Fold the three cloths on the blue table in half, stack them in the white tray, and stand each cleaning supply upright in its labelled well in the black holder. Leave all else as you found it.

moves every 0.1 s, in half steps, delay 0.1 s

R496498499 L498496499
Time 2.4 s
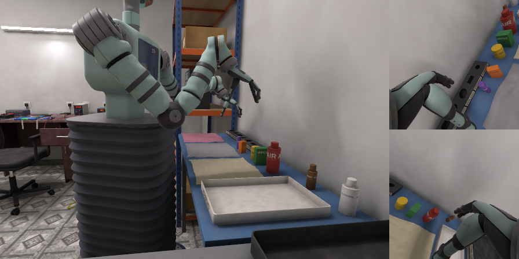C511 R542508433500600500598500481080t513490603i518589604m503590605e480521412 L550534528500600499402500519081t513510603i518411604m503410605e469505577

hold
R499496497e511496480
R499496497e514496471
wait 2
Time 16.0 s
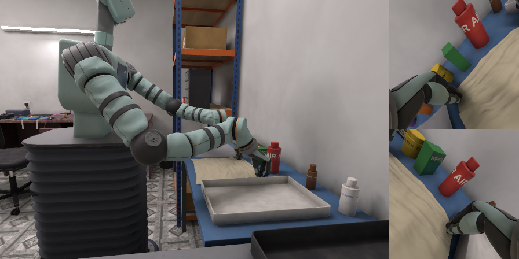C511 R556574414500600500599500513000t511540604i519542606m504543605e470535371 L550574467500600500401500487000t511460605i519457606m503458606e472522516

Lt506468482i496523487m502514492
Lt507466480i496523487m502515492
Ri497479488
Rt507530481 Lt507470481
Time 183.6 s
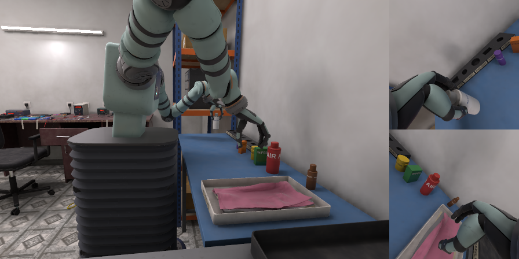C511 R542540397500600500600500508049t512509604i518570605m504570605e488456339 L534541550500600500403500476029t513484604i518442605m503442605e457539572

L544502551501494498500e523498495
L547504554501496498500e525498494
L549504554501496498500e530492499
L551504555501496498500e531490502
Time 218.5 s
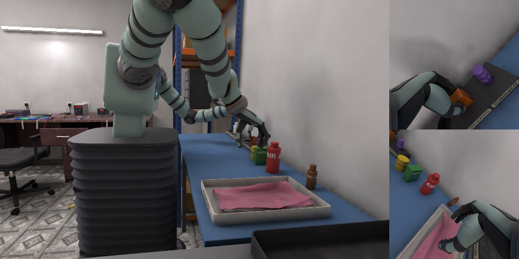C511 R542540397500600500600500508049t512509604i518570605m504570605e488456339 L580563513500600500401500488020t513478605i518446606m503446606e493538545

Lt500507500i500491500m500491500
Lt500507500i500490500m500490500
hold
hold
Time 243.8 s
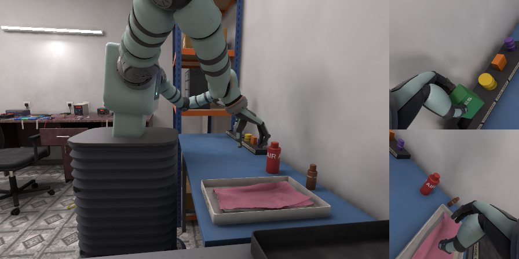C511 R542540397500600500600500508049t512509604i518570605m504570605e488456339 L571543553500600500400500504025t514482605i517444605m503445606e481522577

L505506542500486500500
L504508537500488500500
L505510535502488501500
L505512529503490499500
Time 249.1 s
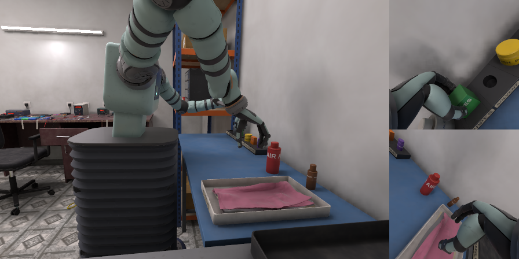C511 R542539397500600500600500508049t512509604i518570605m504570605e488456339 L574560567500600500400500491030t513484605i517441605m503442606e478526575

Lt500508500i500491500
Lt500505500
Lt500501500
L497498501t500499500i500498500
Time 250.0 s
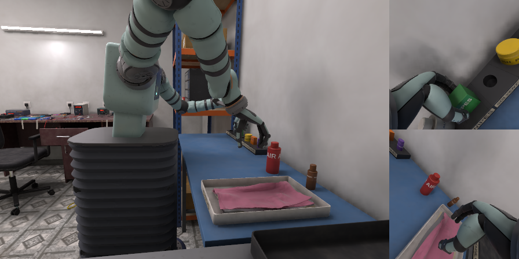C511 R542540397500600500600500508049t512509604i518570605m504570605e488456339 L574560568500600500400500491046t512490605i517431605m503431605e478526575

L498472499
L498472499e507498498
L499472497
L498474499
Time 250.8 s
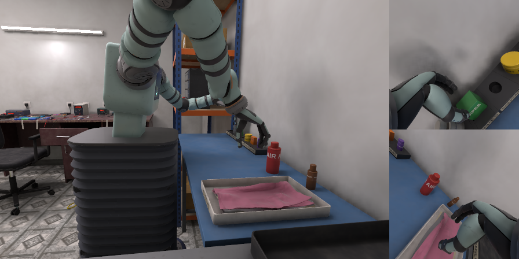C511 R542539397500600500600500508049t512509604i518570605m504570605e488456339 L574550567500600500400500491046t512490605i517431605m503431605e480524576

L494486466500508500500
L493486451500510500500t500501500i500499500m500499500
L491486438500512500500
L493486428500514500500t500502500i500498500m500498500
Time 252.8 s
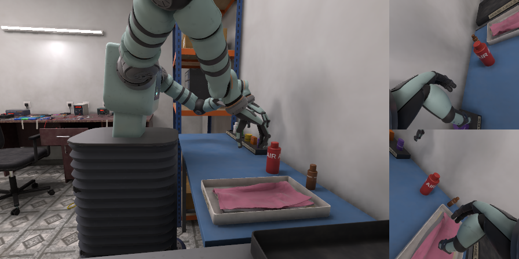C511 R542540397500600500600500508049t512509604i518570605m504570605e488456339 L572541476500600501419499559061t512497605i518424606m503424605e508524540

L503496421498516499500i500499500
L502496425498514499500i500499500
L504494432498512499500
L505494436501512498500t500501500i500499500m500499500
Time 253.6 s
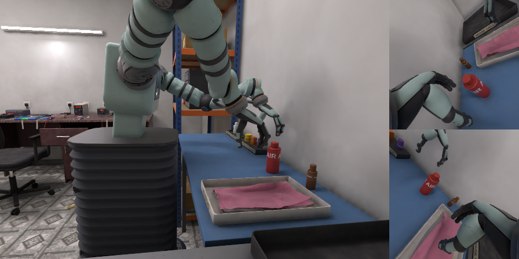C511 R542540397500600500600500508049t512509604i518570605m504570605e488456339 L574540447500600501432499573065t512499605i518422606m504422605e515516522

L501496466498508499500e510476476
L499496470498506499500
L500498475500504500500
L501502477500506500500
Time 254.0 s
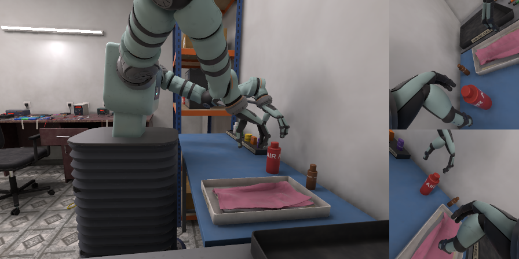C511 R542540397500600500600500508049t512509604i518570605m504570605e488456339 L575540439500600500435500576065t512499605i518421606m504422605e518511517

L500502481
L499504483499504497500
L501506485501504498500
L500504487500504500500
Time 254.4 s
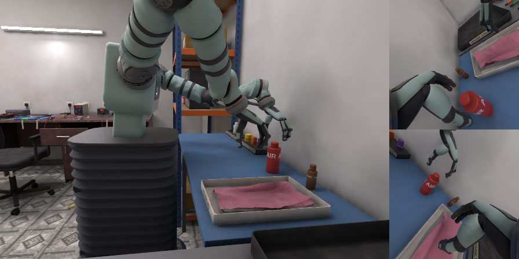C511 R542540397500600500600500508049t512509604i518570605m504570605e488456339 L575542435500600500438500579065t512499605i518421606m504422605e518510512

L498500493
hold
hold
hold
hold
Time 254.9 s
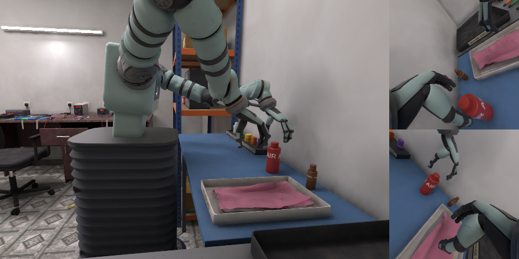C511 R542540397500600500600500508049t512509604i518570605m504570605e488456339 L575543433500600500439500580065t512499605i518421606m504422605e518509510

hold
L497496503
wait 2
L497510503
L497524503
L497540503
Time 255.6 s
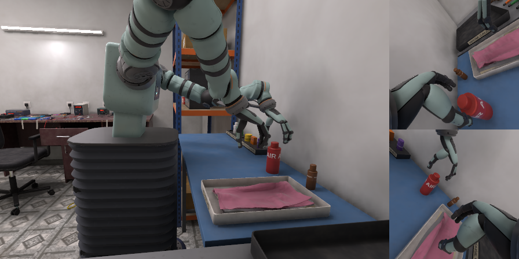C511 R542540397500600500600500508049t512509604i518570605m504570605e488456339 L575545433500600500439500579065t512499605i518421606m504422605e517510510

L497550503
L497544501
L497532501
L497514501
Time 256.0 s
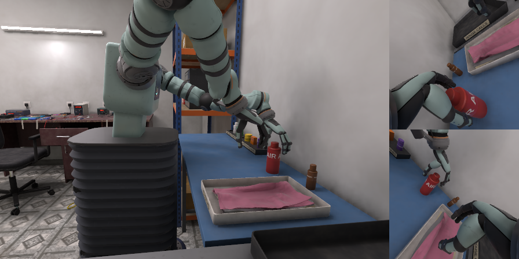C511 R542540397500600500600500508049t512509604i518570605m504570605e488456339 L575555433500600500439500579065t512499605i518421606m504422605e515514509

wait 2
Lt501498500i500502500m500503500
Lt501496500i500504500m500505500
Lm500505500
Lt500496500i500504500m500505500
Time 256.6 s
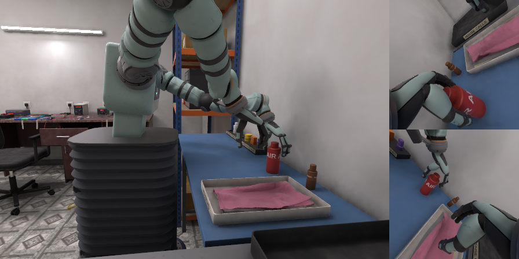C511 R542540397500600500600500508049t512509604i518570605m504570605e488456339 L575556433500600500439500579062t513498605i518423606m504424605e515515509

Lt500496500i500504500m500505500
Lt500496500i500504500m500505500
Lt500496500i500504500m500505500
Lt500496500i500504500m500505500
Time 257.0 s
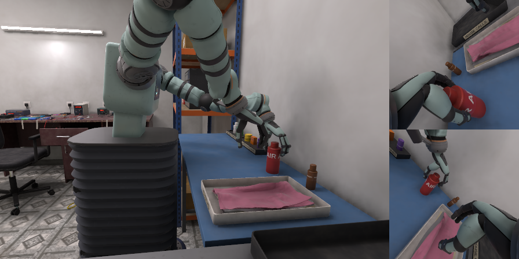C511 R542540397500600500600500508049t512509604i518570605m504570605e488456339 L575556433500600500439500579051t513493605i518428606m504431605e515515509

Lt500496500i500504500m500505500
Lt500501500i500504500m500505500
Li500505500m499500500
Li500505500m500499500
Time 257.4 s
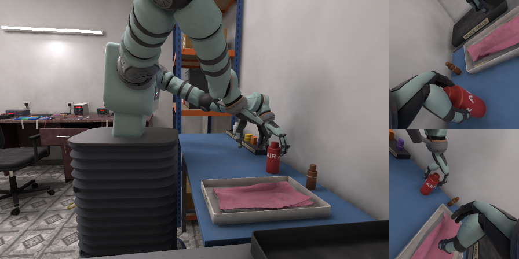C511 R542540397500600500600500508049t512509604i518570605m504570605e488456339 L575556433500600500439500579045t513491605i518433606m504435605e515515509

Li500505500
Lt500495500i500502500m500502500
Lt501487499i500506499m500505499
Lt501479497i500510497m500507498
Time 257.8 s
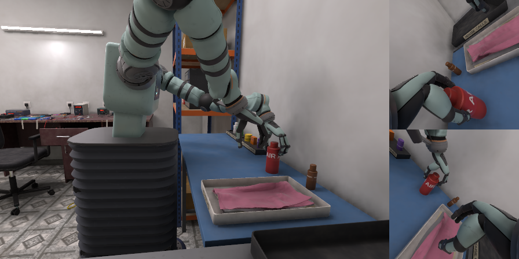C511 R542540397500600500600500508049t512509604i518570605m504570605e488456339 L575556433500600500439500579045t513492605i518436606m503435605e515515509

Lt501480497i500512497m500506498
Lt501479496i499514497m500508498
Lt501480497
L497496503
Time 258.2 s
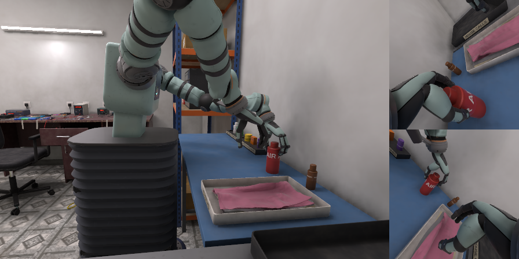C511 R542540397500600500600500508049t512509604i518570605m504570605e488456339 L575556433500600500439500579041t513490604i517436605m503436605e515515509

hold
Lt501484498i500511498m501506499
L497488501t500486498i500510498m501505499
L497478501
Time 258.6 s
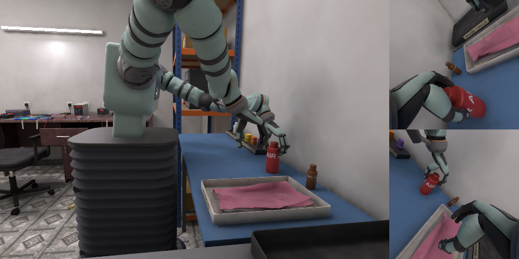C511 R542540397500600500600500508049t512509604i518570605m504570605e488456339 L575556434500600500439500579041t513490604i517436605m503437605e515515509

L497474503
L496474505t501484498
L497474503t501482498i500511499m500506499
L497476503t501480497i500513498m500507499
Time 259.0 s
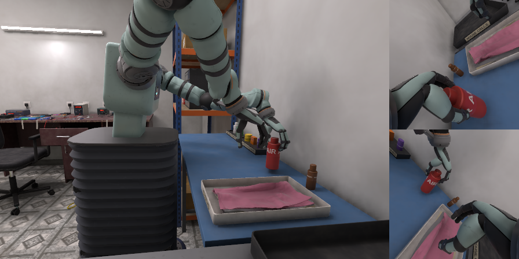C511 R542540397500600500600500508049t512509604i518570605m504570605e488456339 L575551434500600500439500579042t513491604i518436605m504437605e516514510

L498480506t501479497
L497484508i499514497
L494486511500498500500m500507498
L494486517500496500500
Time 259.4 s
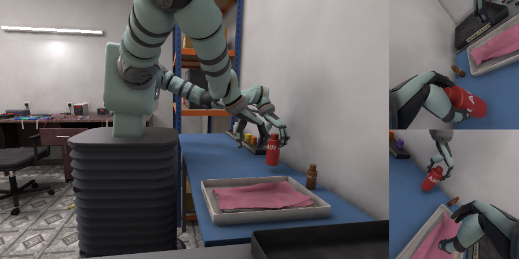C511 R542540397500600500600500508049t512509604i518570605m504570605e488456339 L575548435500600500439500579041t513490604i518436605m503437606e516512511

L494486525500496500500
L492486531500494500500
L491486539500492500500
L491488546500490500500
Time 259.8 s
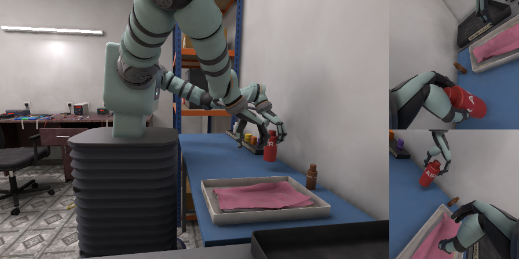C511 R542540397500600500600500508049t512509604i518570605m504570605e488456339 L574546440500600501436500577041t513490604i518436605m503437605e516514516

L489488553500488500500
L488488559500486500500
L487490563500486500500
L487492565499484502500
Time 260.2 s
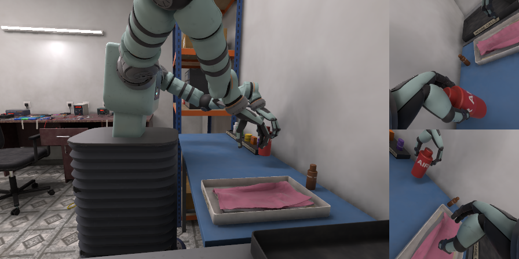C511 R542540397500600500600500508049t512509604i518570605m504570605e488456339 L572544454501600500428500569041t513490604i518436605m503437605e514517529

L487490565499484502500
L487490565500484500500
L488494568502482501500
L487494571502480501500
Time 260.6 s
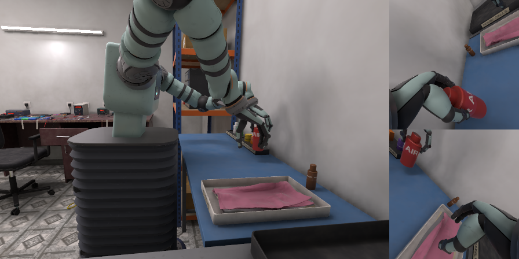C511 R542540397500600500600500508049t512509604i518570605m504570605e488456339 L571543467500600500420500560041t513490604i518436605m503437605e512519538

L485492575500480500500
L485492577500478500500
L483494581500476500500
L484494585500474500500
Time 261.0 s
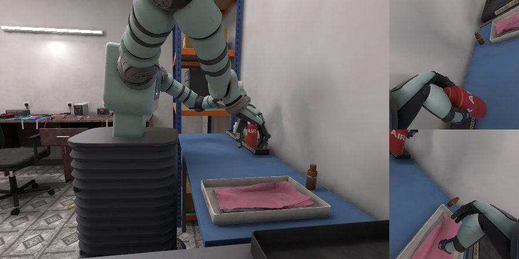C511 R542540397500600500600500508049t512509604i518570605m504570605e488456339 L568542483500600500411500546041t513490604i518436605m503437605e506520550

L484494585500474500500
L483494587502474501500
L485496590501474503500
L485496590499474502500
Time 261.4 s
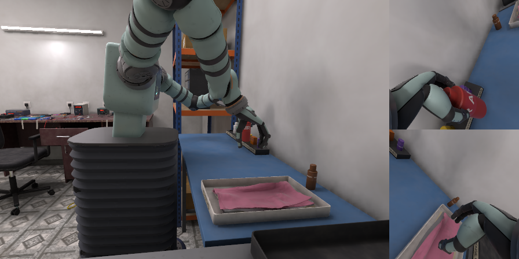C511 R542540397500600500600500508049t512509604i518570605m504570605e488456339 L565541503500600500404500527041t513490604i518436605m503437605e498519563

L485496590500474500500t502479497
L485496590502476501500e457494540
L485496590502476501500
L487496590500474500500
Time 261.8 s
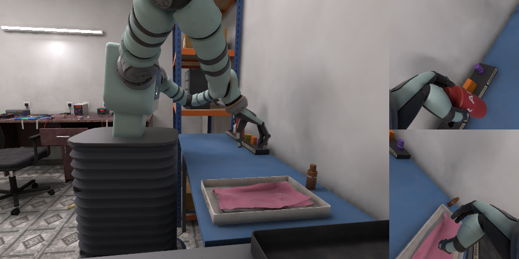C511 R542539397500600500600500508049t512509604i518570605m504570605e488456339 L563541523500600500400500509041t513490605i518436605m503437605e489518574

L487496589500476500500
L485496588502476501500
L485496588503476499500
L488496580501480498500
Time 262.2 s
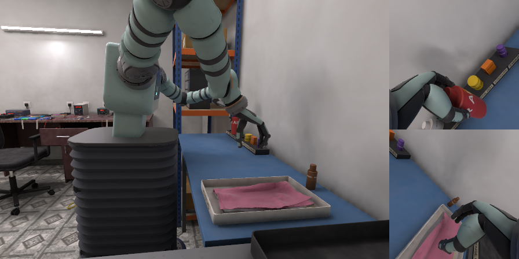C511 R542540397500600500600500508049t512509604i518570605m504570605e488456339 L560541543500600500401500490041t513490605i518436605m503437605e479514583

L492496548500488500500
hold
L498496499
hold
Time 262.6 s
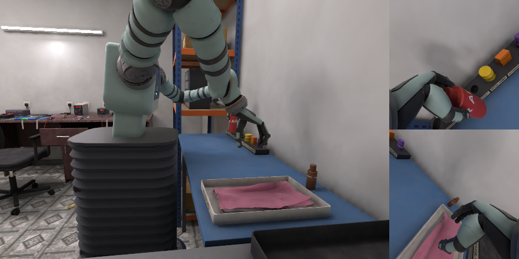C511 R542539397500600500600500508049t512509604i518570605m504570605e488456339 L559541552500600500402500482041t513490605i518436605m503437605e473512586

hold
hold
hold
L499496497
hold
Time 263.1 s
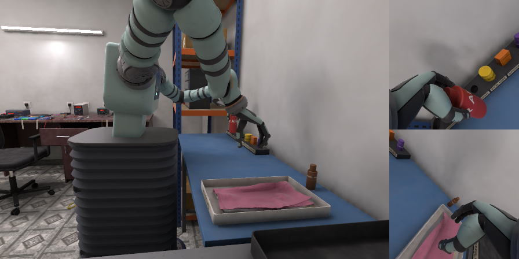C511 R542539397500600500600500508049t512509604i518570605m504570605e488456339 L559541552500600500402500482041t513490605i518436605m503437605e473511586

hold
hold
Le503520491
Le503544478
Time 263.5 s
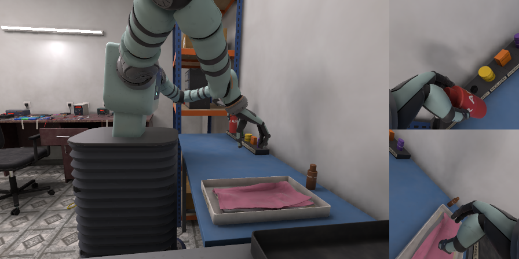C511 R542540397500600500600500508049t512509604i518570605m504570605e488456339 L559541552500600500402500482041t513490605i518436605m503437605e474513585

Le504558468
Le507560460
Le506542468
hold
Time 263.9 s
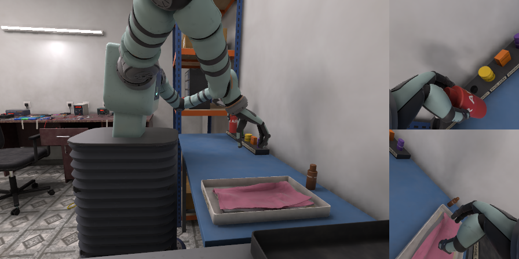C511 R542539397500600500600500508049t512509604i518570605m504570605e488456339 L559541552500600499402500482041t513490605i518436605m503437605e474523580

hold
L493496534500492500500
L490496568500482500500
L488496578500480500500
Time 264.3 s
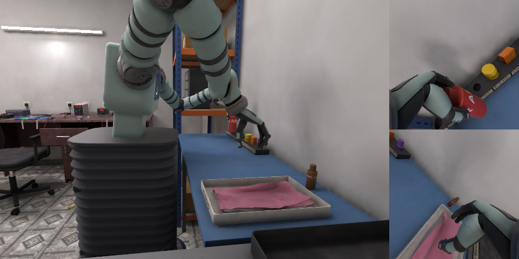C511 R542540397500600500600500508049t512509604i518570605m504570605e488456339 L559541557500600500403500478041t513490605i518436605m503437605e473524579

L487496576503482499500
L488496572503484499500
L492496569500484500500
L493496565500484500500e492496506
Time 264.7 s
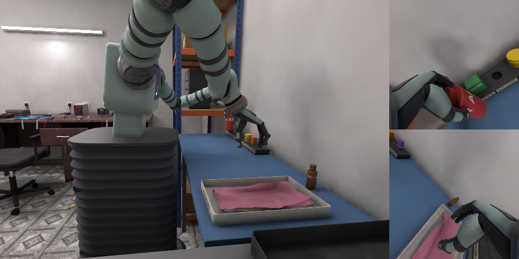C511 R542539397500600500600500508049t512509604i518570605m504570605e488456339 L557541574500600500406500465041t513490605i518436605m503437605e467522583

L494496563502486501500t500479496m501507498
L494496555502488501500
L496494549501490498500
L499496546501494498500
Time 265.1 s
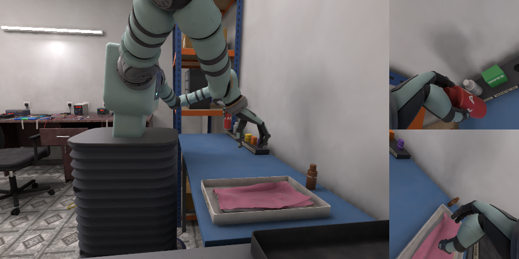C511 R542539397500600500600500508049t512509604i518570605m504570605e488456339 L556541587500600500410500456041t513490604i518436605m504437605e465520585

L504496544500494500500
L510496539
L516496535502496501500
L518496529
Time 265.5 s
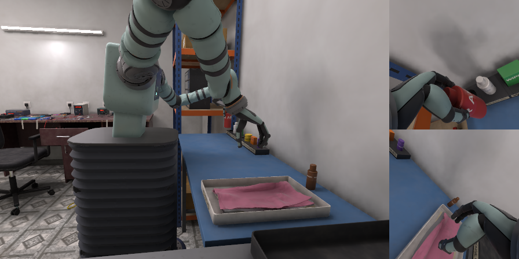C511 R542539397500600500600500508049t512509604i518570605m504570605e488456339 L558542597500600500412499452041t513490604i518436605m504437605e466518586

L520498523501498498500
L520498517
L522498510
L523500506
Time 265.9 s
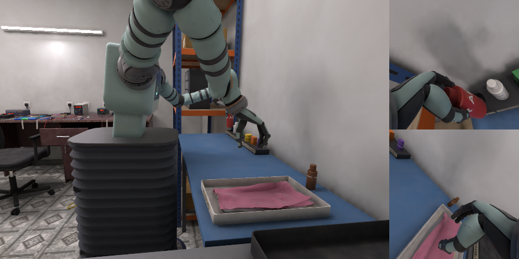C511 R542539397500600500600500508049t512509604i518570605m504570605e488456339 L564542602500600500413500451041t513490604i518436605m504437605e471517585

L523502506
L518502504
L510502501
L504504501
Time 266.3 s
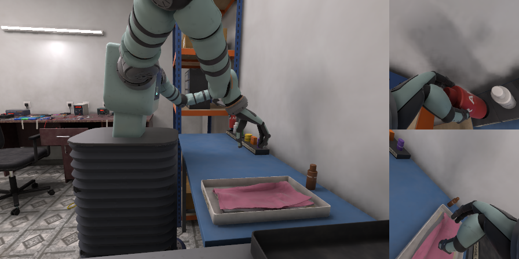C511 R542540397500600500600500508049t512509604i518570605m504570605e488456339 L568544603500600500413500451041t513490604i518436605m504437605e476517583

L500508500
L496512499
L497512497
L499506497t502479497
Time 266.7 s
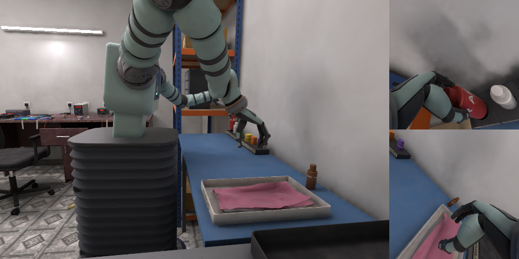C511 R542539397500600500600500508049t512509604i518570605m504570605e488456339 L569547603500600500413500451041t513490604i518436605m504437605e476517582

hold
hold
hold
L497496503
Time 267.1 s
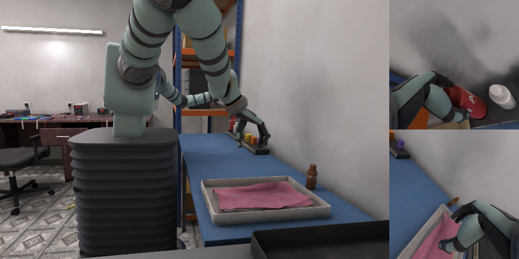C511 R542539397500600500600500508049t512509604i518570605m504570605e488456339 L569548603500600500413500451041t513490605i518436605m504437605e476518582

L496498505
L497500503
L498502499
L499502497
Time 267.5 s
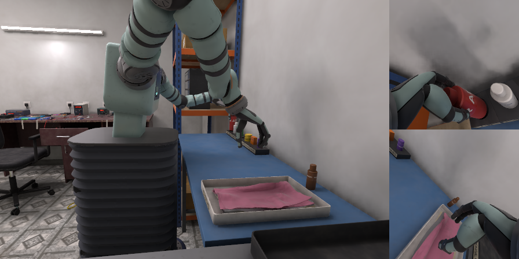C511 R542539397500600500600500508049t512509604i518570605m504570605e488456339 L569548604500600500413500451041t513490605i518436605m504437605e476518582

L498502499
L498502499
L496502499
L496500499
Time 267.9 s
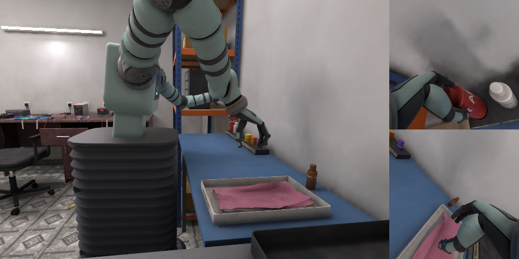C511 R542539397500600500600500508049t512509604i518570605m504570605e488456339 L569550604500600500413500451041t513490605i518436605m504437605e476519582

hold
hold
L499502497
L499508496
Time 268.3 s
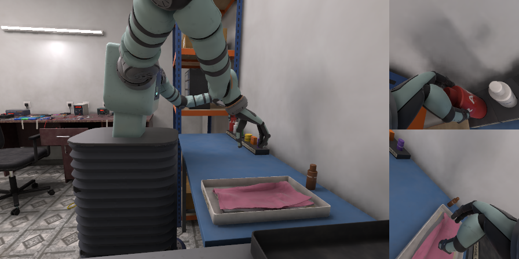C511 R542539397500600500600500508049t512509604i518570605m504570605e488456339 L569550604500600500413500451041t513490605i518436605m504437605e476519582

L499512497
L498512499
L498508499
L499504497
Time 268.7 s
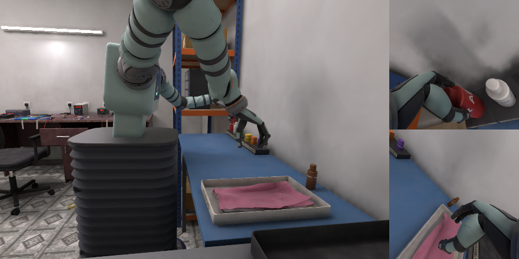C511 R542539397500600500600500508049t512509604i518570605m504570605e488456339 L569554604500600500413500451041t513490605i518436605m504437605e476520581

L497502497
L496500499
hold
hold
L498496499t501484498i499510498m500506498
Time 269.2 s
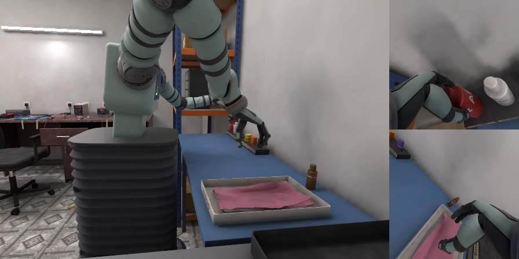C511 R542539397500600500600500508049t512509604i518570605m504570605e488456339 L569555603500600500413500451041t513490605i518436605m504437605e475521581

Lt500495500i500503500m500502500
Lt500501500i500499500m500499500
Lt500501500i500499500m500498500
Lt500501500i500498500m500498500
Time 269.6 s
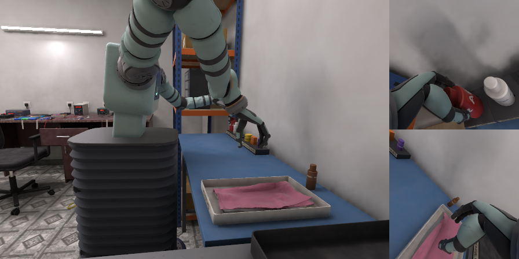C511 R542539397500600500600500508049t512509604i518570605m504570605e488456339 L569555603500600500413500451044t513492605i518435606m504436606e476521581

Lt500502500i500498500m500498500
Lt500505500i500493500m500493500
Lt500506500i500491500m500491500
Lt499503500i500493500
Lt499500500
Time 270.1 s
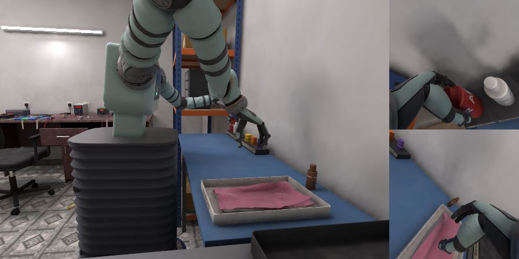C511 R542539397500600500600500508049t512509604i518570605m504570605e488456339 L569555603500600500413500451057t513497605i518427606m504428605e476521581

hold
hold
R504498499 L498486499
R510498501 L498474499
R513496500 L499468497
